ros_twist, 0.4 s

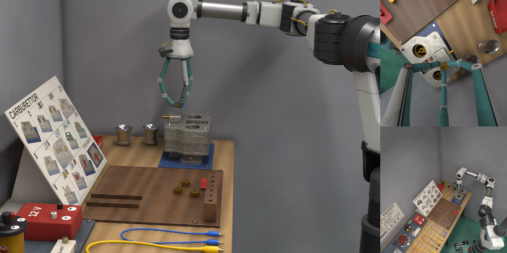R 193 -708 161, 0 0 -100, -11 -99 0, 18, tips 0 -15 199, 15 8 199, -13 8 199. Base. Camera 1109 966 644, -48 -83 -28, -87 49 2

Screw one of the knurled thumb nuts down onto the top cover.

twist: {linear: {x: -0.027, y: -0.100, z: 0.005}, angular: {x: 0.00, y: 0.01, z: 1.27}}
gripper: {position: 0.004}
thumb: {thumb_x: 0.000, thumb_y: 0.000, thumb_z: 0.000}
index: {index_x: 0.000, index_y: 0.000, index_z: 0.000}
middle: {middle_x: 0.000, middle_y: 0.000, middle_z: 0.000}
cmd_vel: {linear: {x: 0.000, y: 0.000}, angular: {z: 0.000}}
